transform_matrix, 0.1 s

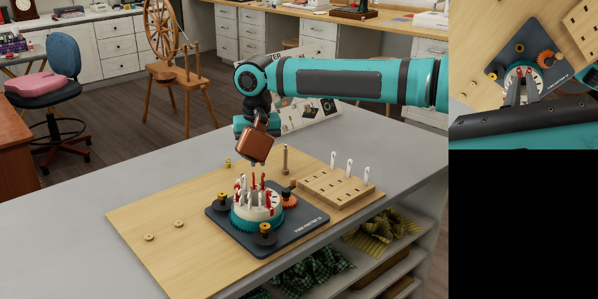R 599 217 155, -1 0 -100, -56 -83 0, 13. Camera -83 839 674, 71 -54 -46, -62 -78 -5
matrix: 0.828 -0.560 -0.005 0.599 -0.560 -0.828 0.000 0.217 -0.004 0.003 -1.000 0.155; gripper: 0.013

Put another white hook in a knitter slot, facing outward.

matrix: 0.364 -0.932 -0.001 0.592 -0.932 -0.364 0.001 0.153 -0.002 0.001 -1.000 0.147; gripper: 0.018
